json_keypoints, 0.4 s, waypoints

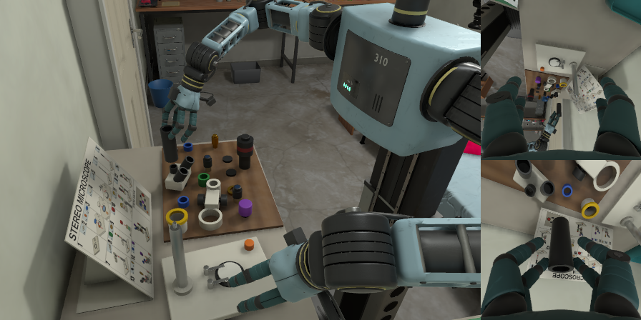R 482 -315 275, 45 8 -89, -19 98 -1, 48, tips 18 -32 131, 19 32 131, -19 25 131, -19 -25 131. L 444 273 347, 6 -54 -84, 99 12 0, 112, tips 19 66 131, 19 -66 131, -19 -66 131, -19 66 131. Base. Camera 623 567 811, -29 -75 -59, -93 36 1
{"right": {"points": [428.5, -324.0, 382.3, 488.7, -348.2, 275.6, 475.6, -280.9, 275.0], "thumb": [18.3, -32.4, 131.2], "index": [18.6, 32.3, 131.0], "middle": [-18.6, 25.0, 131.4], "ring": [-18.6, -25.2, 131.2]}, "left": {"points": [436.4, 338.2, 447.8, 509.1, 280.8, 347.0, 378.2, 265.6, 347.4], "thumb": [18.6, 66.1, 131.0], "index": [18.6, -66.1, 131.1], "middle": [-18.6, -66.1, 131.1], "ring": [-18.6, 66.1, 131.0]}, "base": [0.0, 0.0, 0.000]}

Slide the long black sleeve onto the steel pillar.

{"right": {"points": [461.0, -185.8, 430.9, 526.1, -192.3, 324.6, 496.2, -130.4, 324.7], "thumb": [18.3, -32.1, 131.2], "index": [18.6, 32.1, 131.1], "middle": [-18.6, 6.6, 126.0], "ring": [-18.6, -6.8, 125.9]}, "left": {"points": [436.4, 338.7, 447.7, 509.1, 281.2, 346.9, 378.2, 266.0, 347.3]}, "base": [-0.2, -0.1, 0.000]}
